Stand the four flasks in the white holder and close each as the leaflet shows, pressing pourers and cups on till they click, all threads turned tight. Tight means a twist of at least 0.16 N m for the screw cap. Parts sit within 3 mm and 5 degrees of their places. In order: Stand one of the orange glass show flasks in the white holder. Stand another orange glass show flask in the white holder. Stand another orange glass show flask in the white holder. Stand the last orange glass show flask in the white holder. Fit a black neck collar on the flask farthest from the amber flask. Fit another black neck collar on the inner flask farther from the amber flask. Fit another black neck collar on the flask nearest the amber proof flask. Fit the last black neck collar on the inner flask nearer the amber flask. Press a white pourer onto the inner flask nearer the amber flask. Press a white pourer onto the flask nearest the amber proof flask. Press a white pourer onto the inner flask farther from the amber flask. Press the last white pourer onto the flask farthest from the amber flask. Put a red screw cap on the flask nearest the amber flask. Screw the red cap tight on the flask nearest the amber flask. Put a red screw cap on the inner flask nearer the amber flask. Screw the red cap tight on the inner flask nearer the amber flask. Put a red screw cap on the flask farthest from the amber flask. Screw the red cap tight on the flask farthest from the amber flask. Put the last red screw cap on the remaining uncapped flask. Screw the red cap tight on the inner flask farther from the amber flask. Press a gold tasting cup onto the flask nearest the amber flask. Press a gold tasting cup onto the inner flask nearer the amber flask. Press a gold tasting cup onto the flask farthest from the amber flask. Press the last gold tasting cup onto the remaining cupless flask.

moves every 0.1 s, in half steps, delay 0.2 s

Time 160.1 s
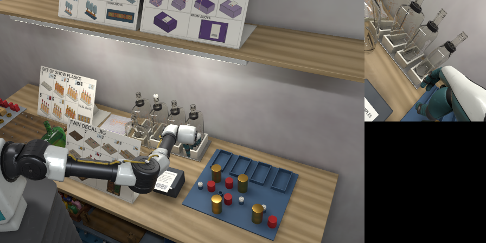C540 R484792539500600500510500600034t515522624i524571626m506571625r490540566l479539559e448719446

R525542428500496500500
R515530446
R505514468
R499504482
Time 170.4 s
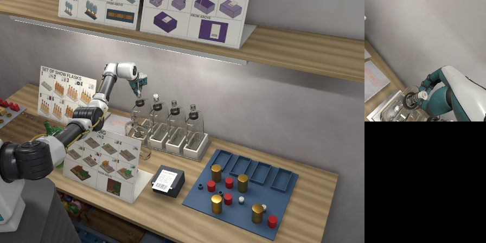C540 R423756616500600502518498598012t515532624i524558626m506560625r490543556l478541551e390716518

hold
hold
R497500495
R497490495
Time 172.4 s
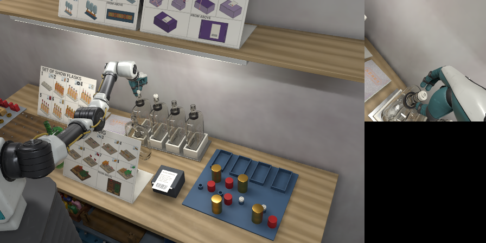C540 R422756616500600500518500598034t515522624i524572626m507572625r490541560l478540555e390717518

R497456497
R495452496r500500502l500500502
R497464495
R497480495r500501501
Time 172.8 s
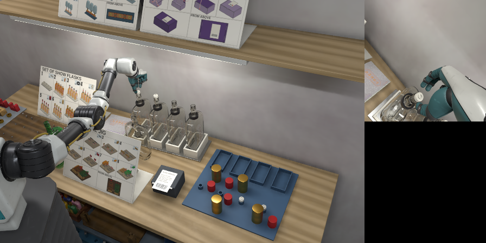C540 R423751616500600500518500598034t515522624i524572626m506571625r490539564l478540557e390716519

Rr500501501l501500501
hold
hold
hold
hold
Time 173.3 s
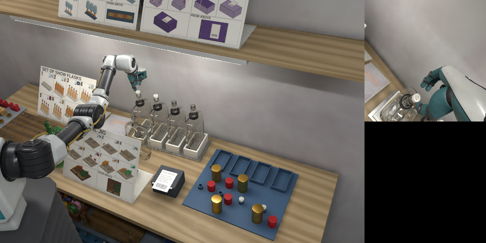C540 R422747616500600500518500598034t515522624i524572626m506571625r490540566l479540559e390714519

R497496498
hold
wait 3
B497495500
B492487500
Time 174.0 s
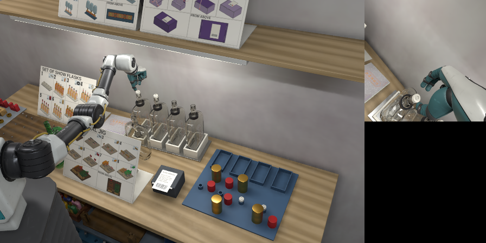C540 R422747616500600500518500598034t515522624i524572626m506571625r490540566l479540559e390714519

B487478501
B484472501
B482469501
R501496496 B482470501
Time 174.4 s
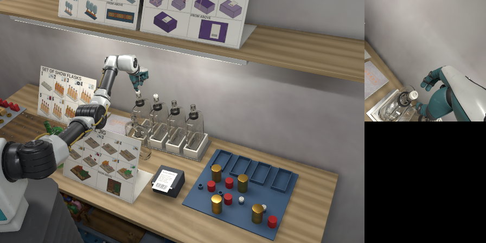C540 R426747614500600500518500598034t515522624i524572626m506571625r490540566l479540559e395714516

B484473501
B488480500
B494490500
hold
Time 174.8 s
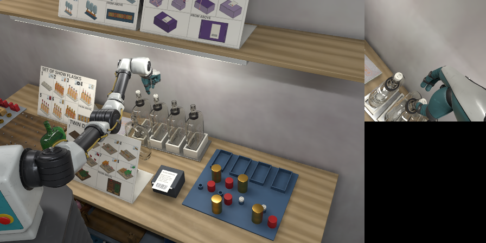C540 R441747606499600500518500598034t515522624i524572626m506571625r490540566l479540559e408714510

hold
hold
hold
hold
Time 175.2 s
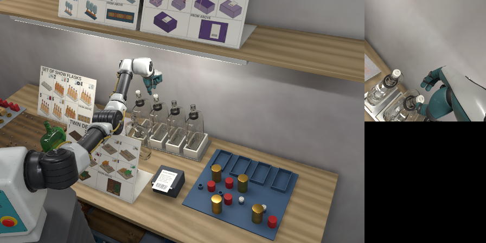C540 R441747605500600500518500598034t515522624i524572626m506571625r490540566l479540559e410714508

hold
hold
hold
hold
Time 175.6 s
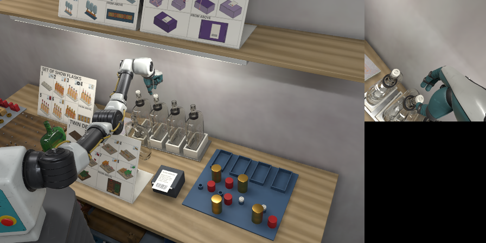C540 R443747605500600500518500598034t515522624i524572626m506571625r490540566l479540559e410714508

hold
R501496493
R515498484500504500500
R534502471500508500500
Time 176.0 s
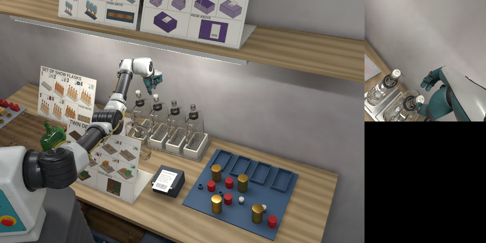C540 R442747605500600500518500598034t515522624i524572626m506571625r490540566l479540559e410714508

R556506453500514500500
R575512439500520500500
R585514430500522500500
R585516427500522500500
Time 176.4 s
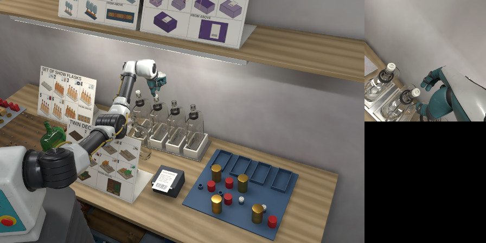C540 R448748601500600500523500597034t515522624i524572626m506571625r490540566l479540559e414719505

R582520424500522500500
R580526423500522500500
R578530422500522500500
R574532421500522500500
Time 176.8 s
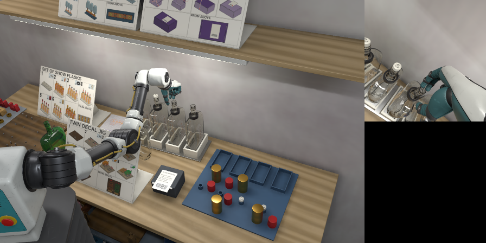C540 R466753587500600500538500593034t515522624i524572626m506571625r490540566l479540559e426730495

R573536420498524499500
R570540420500524500500
R565542419500522500500
R564544418500522500500
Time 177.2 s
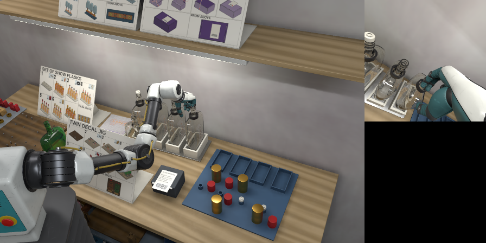C540 R482760571500600500552500586034t515522624i524572626m506571625r490540566l479540559e438737480

R562546417500522500500
R562548417500522500500
R561548415500522500500
R558548416499522502500
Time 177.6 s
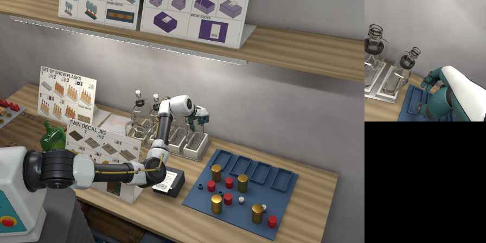C540 R495770555500600500565500576034t515522624i524572626m506571625r490540566l479540559e450739463

R558548416500522500500
R558548416500522500500
R558548416500522500500
R556548414500522500500
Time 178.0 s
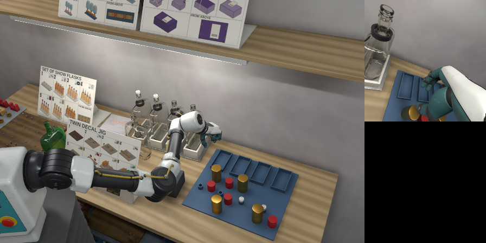C540 R508780539500600500576500565034t515522624i524572626m506571625r490540566l479540559e459735447

R555546413498520499500
R553546412498520499500
R554546410500520500500
R552544411500520500500
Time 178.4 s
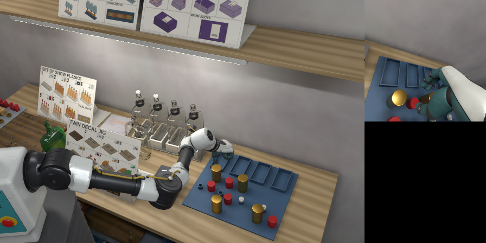C540 R520791522500600500584500554034t515522624i524572626m506571625r490540566l479540559e464728435

R549542411498520499500
R543538419498518499500
R530528437500514500500
R520516457500510500500
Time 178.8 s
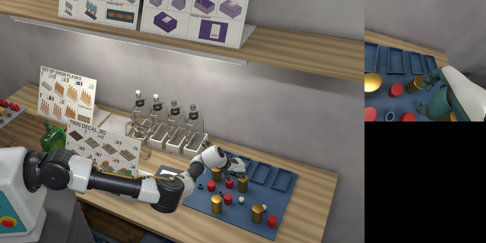C540 R531801504500600500591500541034t515522624i524572626m506571625r490540566l479540559e466724429

R507506475
R503500487
hold
R496496499
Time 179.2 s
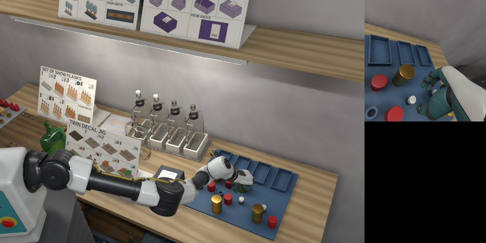C540 R537806495500600500594500534034t515522624i524572626m506571625r490540566l479540559e466725427

R496496499500502500500
hold
hold
R496512499
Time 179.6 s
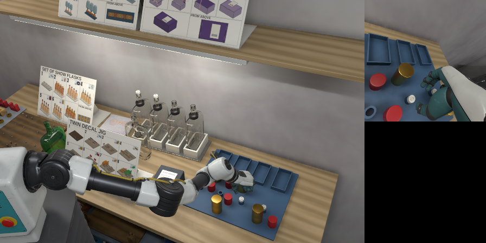C540 R537806494500600500594500534034t515522624i524572626m506571625r490540566l479540559e466725427

R496532499
R496552499
R497556500
R494550501
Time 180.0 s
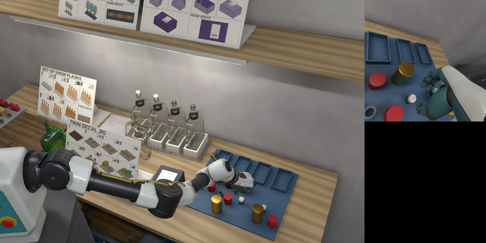C540 R537809494499600500594501533034t515522624i524572626m506571625r490540566l479540559e463729428

R494536501
R494516501
R496502499
hold
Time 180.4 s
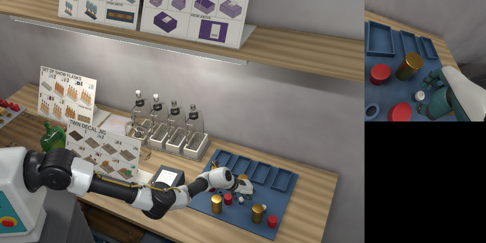C540 R537820494499600500594501534034t515522624i524572626m506571625r490540566l479540559e457740436

hold
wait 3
R496492502
hold
hold
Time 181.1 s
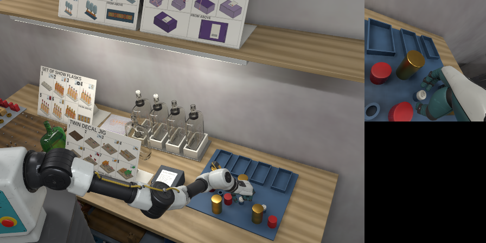C540 R537821494500600500594500534034t515522624i524572626m506571625r490540566l479540559e456741437

hold
R496496499t500505500i500493500m500495500
R496498499
Rt500505500i500493500m500495500
Rt500505500i500493499m500495500
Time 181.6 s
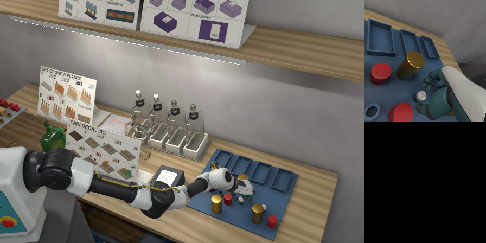C540 R537821494500600500594500534026t515526625i524566626m506567625r490540566l479540559e456741437

R496496499t500505500i500493500m500495500
Rt500504500i500494500m500495500
Rt500499500i500499500m500495500
R496492499t500503499i500497499m500499499
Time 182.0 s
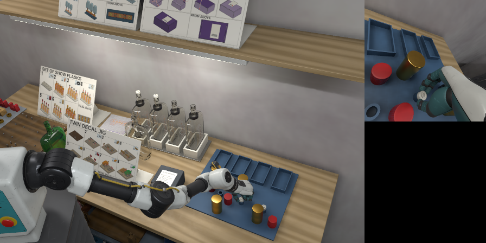C540 R537821494500600500594500534017t515530625i524561626m506562625r490540566l479540559e456741438

R496476499t501514496i499492497m500495497r500500498l500500499
R494456501t502524492i498488495m499491495r500500497l500500497
R487434516501496498500t502522493i498488496m499491496
R477422535500492500500t503520493r500500497
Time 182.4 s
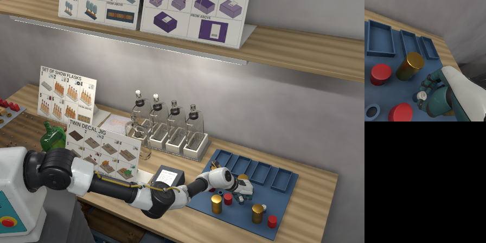C540 R537817495500600500594500534013t514531624i524559626m507560625r490540565l479540558e458739434

R462422559500488500500t504522492i497488496m500490496r500500497l501501498
R453428578499486502500t504525491i496486495m500489495l501501498
R445434587499484502500t504523492i497487495r500500497l501501498
R445438587500482500500t504521493i497488495m499491496l500500498
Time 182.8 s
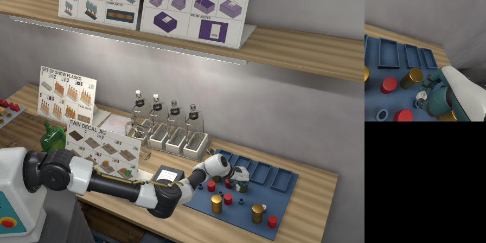C540 R532805503500600500592500539012t514532624i524559626m506560625r490540561l479540555e463730430

R444440586500482500500t504519493r500501497l500500498
R442438584500480500500i497489496l500500498
R439438585500480500500r500501498l500501498
R441440583500480500500
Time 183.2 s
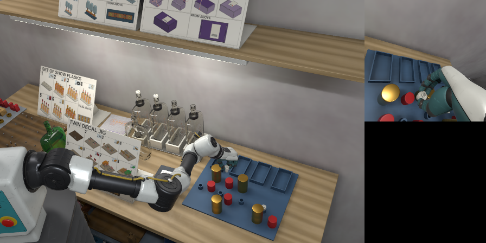C540 R522793520500600500587500550013t515532624i524559626m506560625r490541558l479541553e464729435

R441442583500482500500r499501499
R441442583500482500500
R438440583500480500500
R438440583502480501500t502519494r500501499
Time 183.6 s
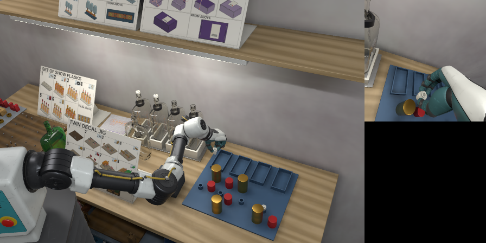C540 R509780539500600500578500562013t515532624i524559626m506560625r490542557l478542551e457736449

R439440582500480500500
R440442580500480500500
R439442582501480498500
R437440581501480498500
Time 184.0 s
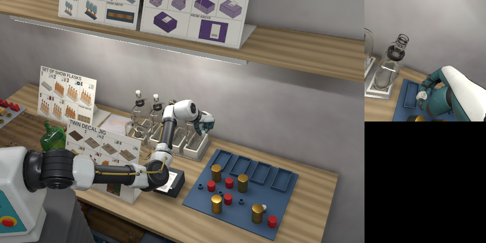C540 R497769556500600500569500573013t515532624i523559626m506560625r490542556l478542551e448739466

R437440581500480500500
R439440582500480500500
R440442580500482500500
R439440582500482500500
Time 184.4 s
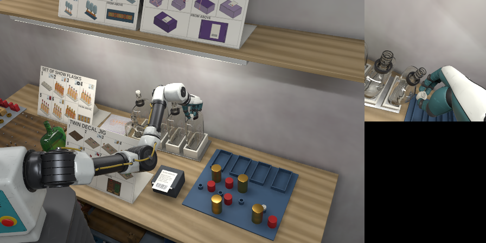C540 R486759571500600500559500581013t515532624i523559626m506560625r490542556l478542551e440736480

R442442579500482500500
R444446573501482498500
R457458553501486498500t503521492i498487495r500501500
R471470533503490500500t502519494m500492497
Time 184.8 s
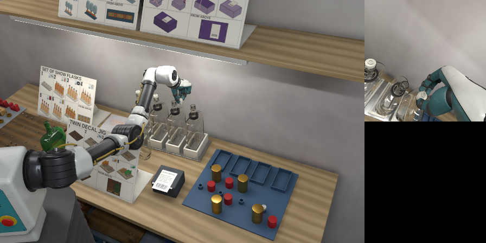C540 R473747589500600499547501588013t515532624i523559626m506560625r490542556l478542551e426720500

R486482514
R491490505
hold
hold
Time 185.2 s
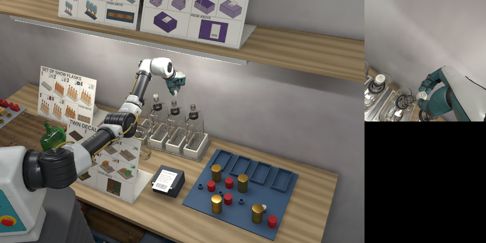C540 R470744594500600500543500590013t514532624i524559626m506560625r490543556l478542551e423714504

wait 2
Rt503520493i498488496
R498496493
hold
R498498493
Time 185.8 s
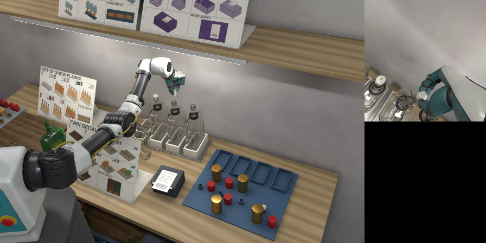C540 R469744595500600500543500590013t514532624i524558626m506560625r490543556l478542551e422714504

R498496496500498500500
hold
hold
R491508495
